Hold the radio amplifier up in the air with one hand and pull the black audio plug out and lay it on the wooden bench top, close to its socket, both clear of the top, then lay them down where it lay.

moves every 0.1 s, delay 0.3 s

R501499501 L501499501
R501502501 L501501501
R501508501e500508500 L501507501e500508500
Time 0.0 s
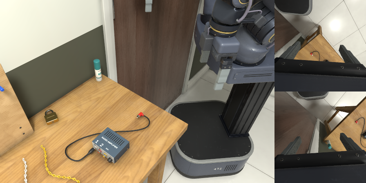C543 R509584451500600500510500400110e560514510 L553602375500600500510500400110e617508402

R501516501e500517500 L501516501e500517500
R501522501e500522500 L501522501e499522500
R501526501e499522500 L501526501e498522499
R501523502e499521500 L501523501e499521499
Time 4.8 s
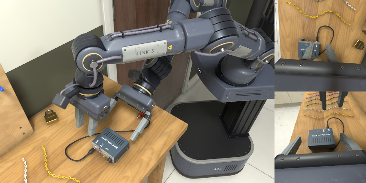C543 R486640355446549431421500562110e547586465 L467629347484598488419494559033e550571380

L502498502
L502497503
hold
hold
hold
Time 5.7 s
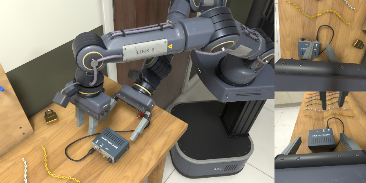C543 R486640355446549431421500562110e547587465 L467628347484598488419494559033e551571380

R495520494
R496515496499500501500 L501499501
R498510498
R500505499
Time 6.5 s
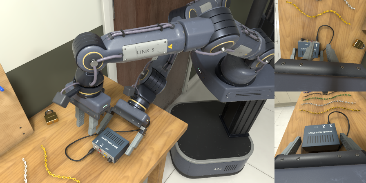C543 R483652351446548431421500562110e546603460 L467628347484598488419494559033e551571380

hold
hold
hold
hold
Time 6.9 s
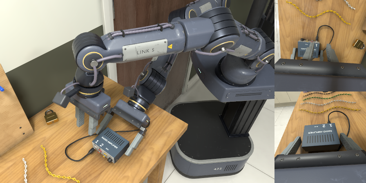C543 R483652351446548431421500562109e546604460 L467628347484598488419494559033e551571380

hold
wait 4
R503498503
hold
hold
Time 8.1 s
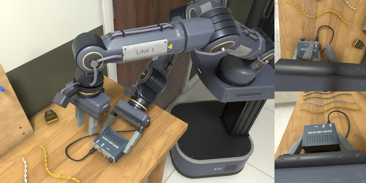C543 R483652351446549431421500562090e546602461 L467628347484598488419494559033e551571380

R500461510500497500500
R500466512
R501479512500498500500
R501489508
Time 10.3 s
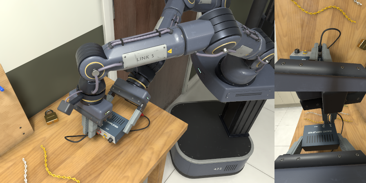C543 R483634356449549429418500558090e542587468 L468636348486598488419496559010e551571379

hold
L500499498
L498499496501500501500
L496499494504500506500
L495499492507500512500
L496498492508499516500
L496498492507499515500
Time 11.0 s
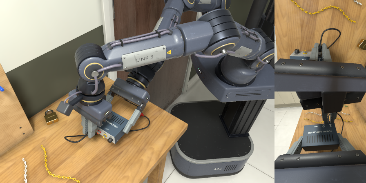C543 R483634356450549428418500558090e542587469 L468636348486598489419495559010e551572379

L497498493500499505500
L498499494492500493500
L498500498489501486500
L498499497490500486500
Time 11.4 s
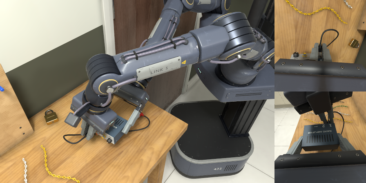C543 R482634355450548428418501557090e542588469 L467636347471596501421475557009e558571372

L500498499493499491500
hold
hold
L501499501
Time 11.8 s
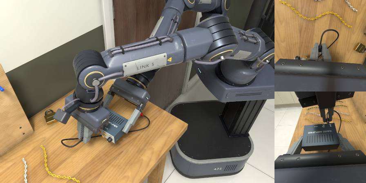C543 R483634356449549429419500558090e542587468 L465636344483598490419492559009e548576378

R500499502 L500500501
R497499507499501500500 L496504500
R493499513499503500500 L491509498501500501500
R487499520500504500500 L487518499502499503500
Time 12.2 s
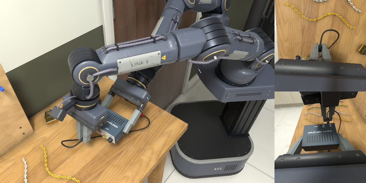C543 R483634356449549429419500558090e542587468 L465636344486598487419496558009e547577380

R483498526500505500500e494489512 L486525499503499505500
R482499528500505500500 L489526500503498506500
R486499524500504501500 L494523501503498505500
R490498517500504501500 L497519501502499504500
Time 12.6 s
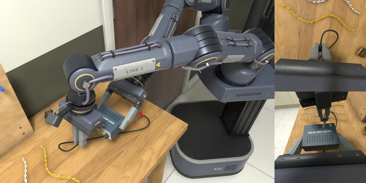C543 R479634361447548431421501561090e542584470 L461640343485598489419494558009e543584381

R495499510 L499515501501500503500
R498499506 L500510501
L501505501500500500514
L501502502
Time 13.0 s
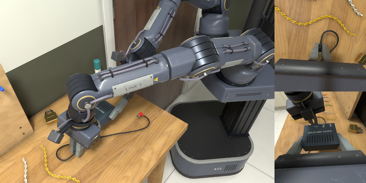C543 R473634370442548434425500566090e541579474 L457650343479597493418486556009e542589378

hold
hold
hold
hold
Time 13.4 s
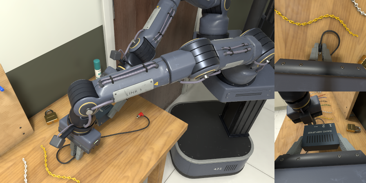C543 R471634372442548435425500567090e541578475 L457655343477597493418485556015e543590377

hold
hold
R502499500 L502492501
R504499497 L502484501
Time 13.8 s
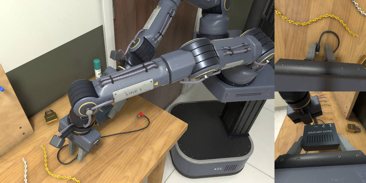C543 R472635371442548435425500567090e541578475 L457655343477597493418485556023e543590377

R506499494 L504473500
R508500491 L507464499
R510502487500499500500 L511458498
R512503483500498500500 L515457497
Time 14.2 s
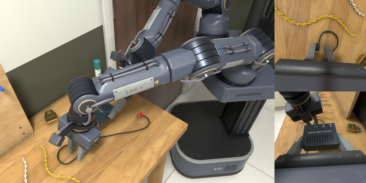C543 R472635371442548435425500567090e541579474 L457652343477597493418485556023e543589378

R513504480 L517463496
R515507478500498501500 L516470495
R517511476 L513479496
R516513477499498500500 L509487498
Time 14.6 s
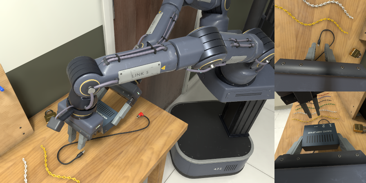C543 R476636364443549434424500566090e542583471 L461635341477597493418485556023e546581378

R514515481499498500500 L506494500
R511515485500498500500
R508515490
R505514494
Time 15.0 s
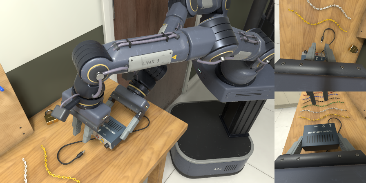C543 R482641354444549433423500564090e546593464 L466626339477597493418484556023e550575377

R505512497499499501500
R503510499
R502506501
R502503502500500500520
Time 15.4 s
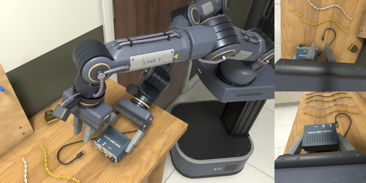C543 R485648349446549432422500562090e548603459 L466625339477597493418485556023e551574377

hold
R501499502
hold
hold
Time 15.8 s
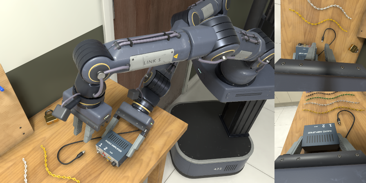C543 R486652348446548431421499562090e549605458 L466625339477597493418485556023e551574377

hold
R505495505
R509490510
R513479516
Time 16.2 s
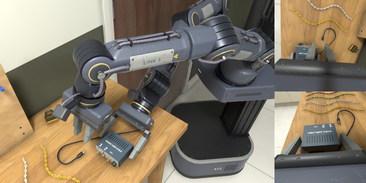C543 R486652348446548431421499562110e549606458 L466625339477597493418485556023e551575377

R515470520
R512462518
R508462512
R505467507
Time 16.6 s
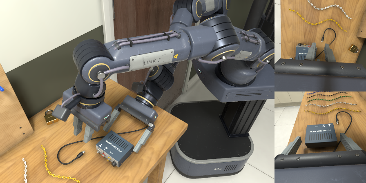C543 R489646352446548431421499562110e549594460 L466625339477597493418485556023e551575377

R503478504
R501489502
R501496501
hold
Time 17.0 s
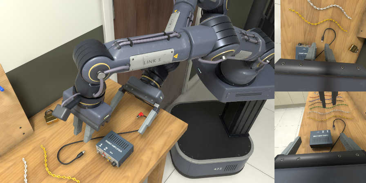C543 R492632356446548431421499562110e551578466 L466625339477597493418485556023e551575377

hold
hold
hold
hold
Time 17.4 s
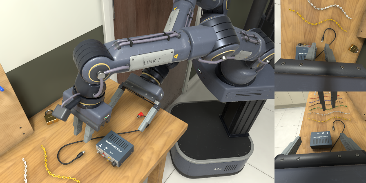C543 R492630356446549431421499562110e550577467 L466625339477597493418485556023e551575377

hold
hold
hold
hold
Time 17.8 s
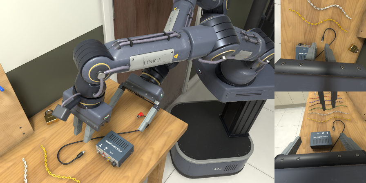C543 R492630356446549431421499562110e550577467 L466625339477597493418485556023e551575377

hold
hold
hold
hold
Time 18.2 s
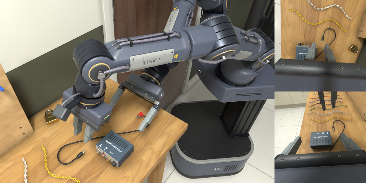C543 R492630356446549431421499562110e550577467 L466625339477597493418485556023e551575377

done
